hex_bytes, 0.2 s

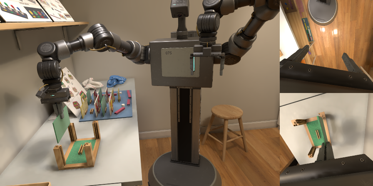R -379 369 789, 0 100 0, -100 0 -5, 3. L 277 238 858, 0 100 0, 94 0 -33, 110. Base. Camera 576, -3 34 94, 100 8 0

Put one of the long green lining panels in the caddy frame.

807803838800800800FFE800800800800800800000800800800
